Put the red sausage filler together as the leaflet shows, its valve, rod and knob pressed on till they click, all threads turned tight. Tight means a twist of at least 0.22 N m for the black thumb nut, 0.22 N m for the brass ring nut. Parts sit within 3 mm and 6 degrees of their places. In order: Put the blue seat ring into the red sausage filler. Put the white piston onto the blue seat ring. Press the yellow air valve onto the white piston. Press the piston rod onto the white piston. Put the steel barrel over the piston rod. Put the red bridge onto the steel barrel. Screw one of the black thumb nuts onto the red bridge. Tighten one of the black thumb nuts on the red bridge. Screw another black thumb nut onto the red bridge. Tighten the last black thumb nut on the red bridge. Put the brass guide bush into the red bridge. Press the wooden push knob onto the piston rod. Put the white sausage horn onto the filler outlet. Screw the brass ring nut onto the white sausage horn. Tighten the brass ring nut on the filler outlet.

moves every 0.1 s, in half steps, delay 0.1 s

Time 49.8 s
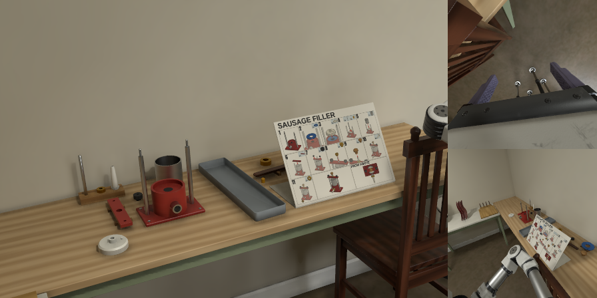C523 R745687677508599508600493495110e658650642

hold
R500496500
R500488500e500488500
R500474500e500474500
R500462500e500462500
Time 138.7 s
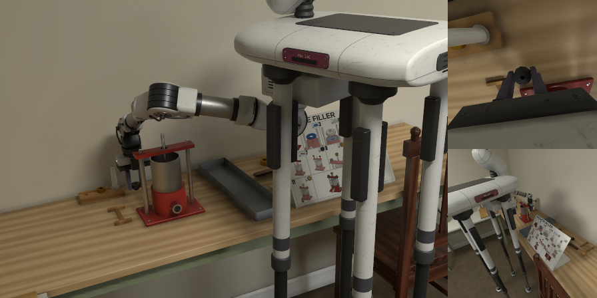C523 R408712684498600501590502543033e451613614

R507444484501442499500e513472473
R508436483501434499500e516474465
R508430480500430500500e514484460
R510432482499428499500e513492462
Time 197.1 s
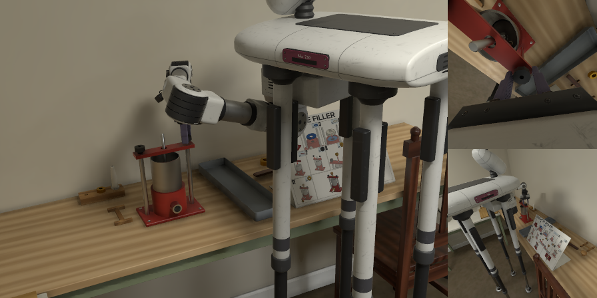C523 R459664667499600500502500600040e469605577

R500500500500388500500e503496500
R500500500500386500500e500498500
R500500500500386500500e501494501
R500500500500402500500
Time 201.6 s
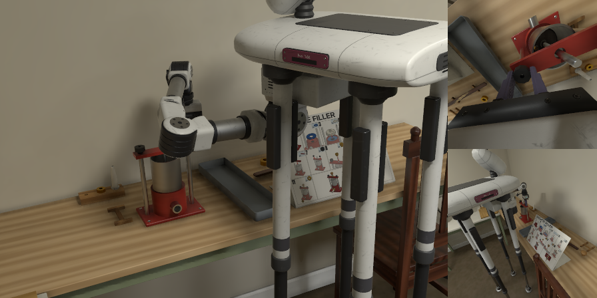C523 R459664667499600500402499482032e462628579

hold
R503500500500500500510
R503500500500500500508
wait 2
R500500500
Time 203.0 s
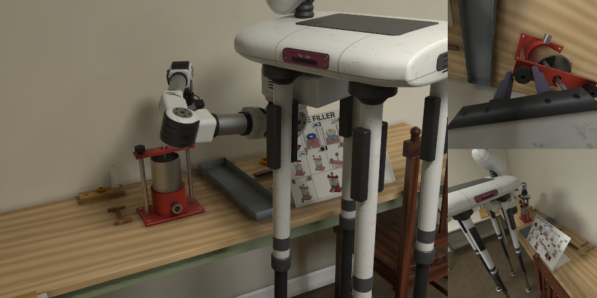C523 R459665667499600500449499414040e464621578

R500498500501386499500
R500500500500386500500
R500500500500386500500e518450499
R500500500500386500500
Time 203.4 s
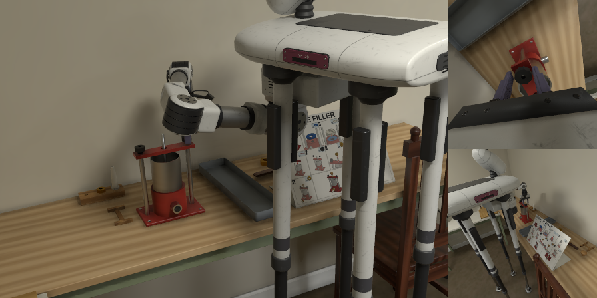C523 R459664667499600500528500404040e467612577

R500500497500386500500e513472499
R500500500500386500500e504490501
R500500500500388500500e499504499
R500498500500388500500e500502500
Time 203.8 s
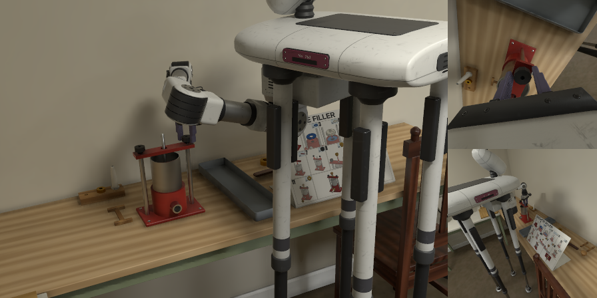C523 R459665667499600500589501454040e469606577

R500500500500386500500e499504499
R500500500500386500500e500500500
R500500500500386500500e503492500
R500500500500386500500e501498501
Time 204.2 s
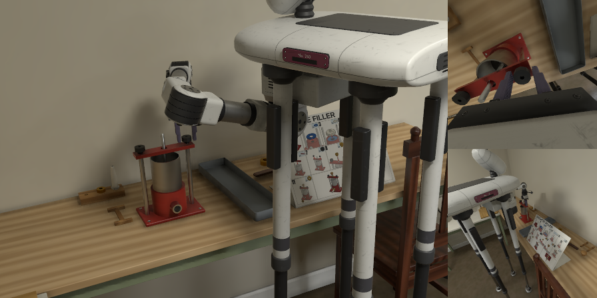C523 R459664667500600500595500532040e469606577

R500500500500386500500e503496500
R500500500500386500500e499506501
R500500500499386501500e500498500
R500500500499386501500e496506501
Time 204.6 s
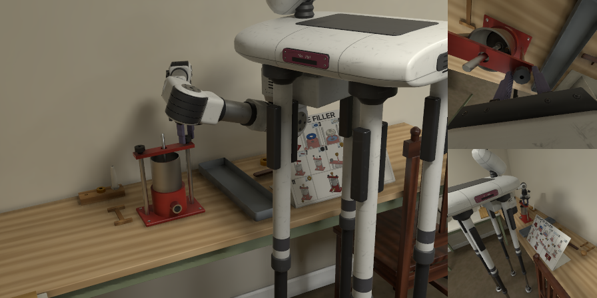C523 R459664667500600500542500591040e469605576

R500500500500388500500e501498499
R500500500500388500500e499506499
R500500500500386500500e501498499
R501500501500386500500e497506500
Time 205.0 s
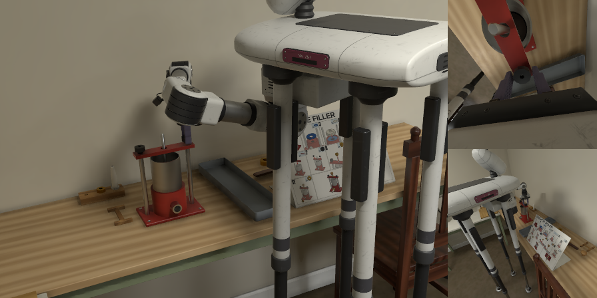C523 R459664667499600500464500593040e469606576

R500500500500386500500e504490501
R500500500500404500500
R500500500500444500500
R500500500
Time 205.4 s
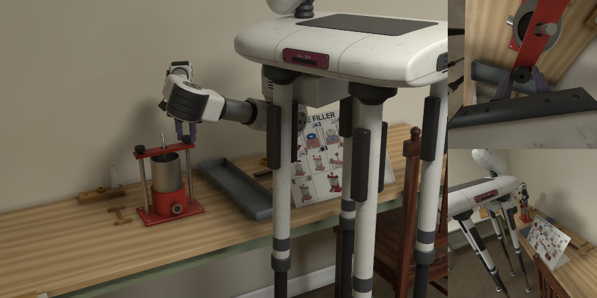C523 R459664667499600501414499551040e470604577

R500500500500498500500
R499500499500500500480
R500500500
hold
hold
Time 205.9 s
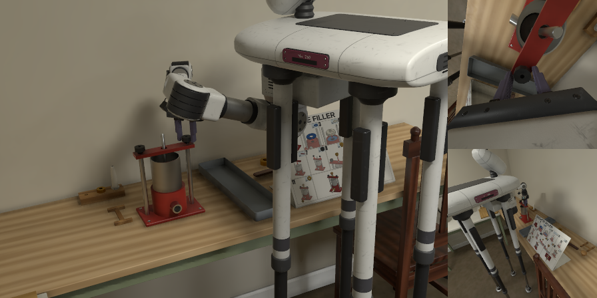C523 R459664667499600501410499543040e471603577

hold
hold
R500500500500516500500
R500500500500558500500
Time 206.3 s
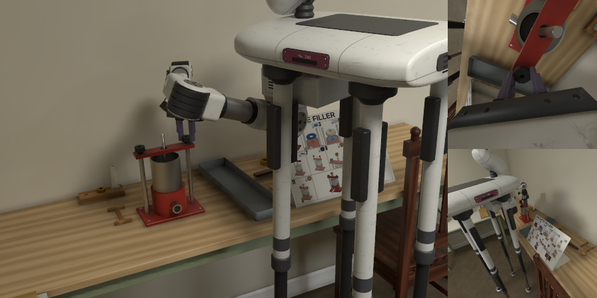C523 R459664667499600501410499543031e471603577

R500500500500596500500
R500500500500612500500e479552499
R499500501500614500500
R499500501500614500500
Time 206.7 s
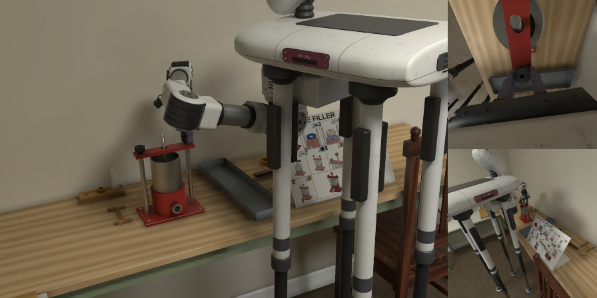C523 R460664667499600500456500590031e468609576

R499500501500614500500
R499500501500614500500
R499500504500614500500
R499500504500614500500e494510506
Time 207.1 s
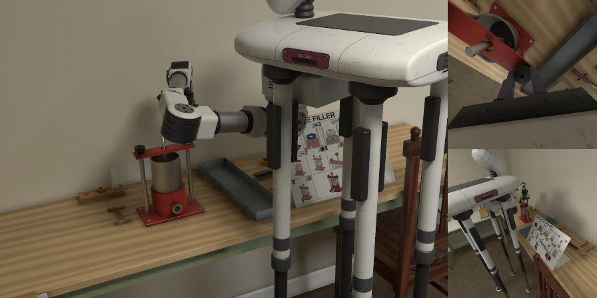C523 R460664666499600500534500594031e465618577

R499500504500614500500
R499500504501614499500e500498500
R499500504501614499500e500498500
R500500506501614499500e499498501
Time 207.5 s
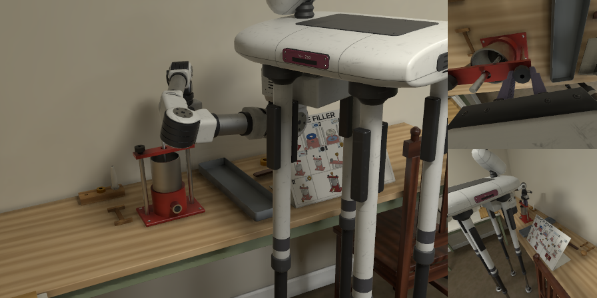C523 R459664666499600500592501540031e464621577

R500500506501614499500e501494499
R500500506501614499500
R501500507501614499500e499500501
R503500506501614499500e500498500
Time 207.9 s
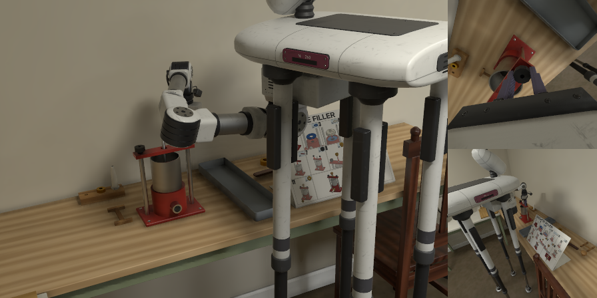C523 R459665666499600500592501462031e464620577

R503500506501614499500
R503500506500614497500e499498501
R503500506500614497500e499496501
R504500504499614499500e500488503
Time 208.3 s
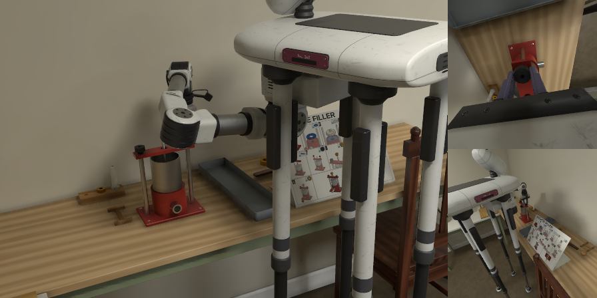C523 R459665666499600500536501407031e464621577

R504500504499616499500e499496501
R504500504499614499500
R503500503499614499500e497498506
R504500501499614499500e499494504
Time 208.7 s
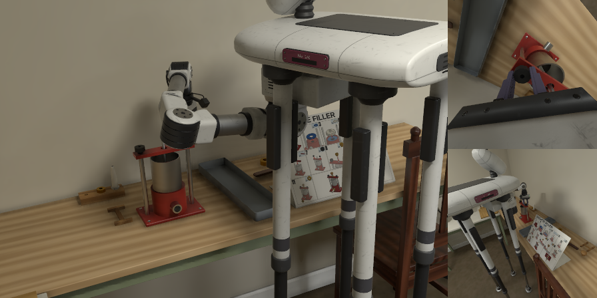C523 R459665667499600501467500406031e464621577

R504500501500614500500
R504500501500614500500
R504500501500598500500
R501500501500556500500
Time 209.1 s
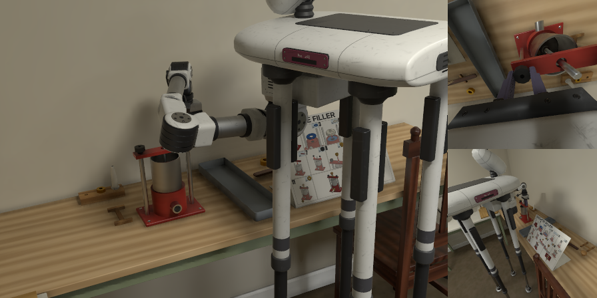C523 R459665667499600501406499467031e463624578

R501500501500520500500
hold
hold
R501500501500500500510
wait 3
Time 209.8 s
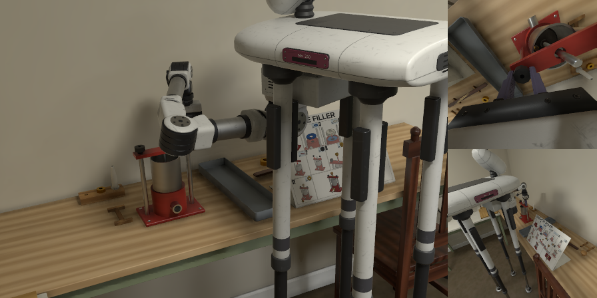C523 R459665667499600501402499483031e462627578

hold
hold
R500500500500482500500
R500500500500442500500
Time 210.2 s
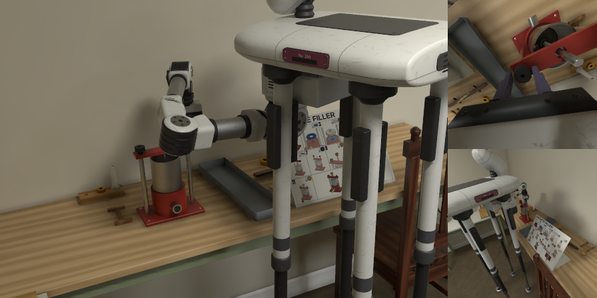C523 R459665667499600501402499483041e462627578

R501500499500406500500e511464492
R500500497499388499500
R499500499500386500500
R500500500500386500500
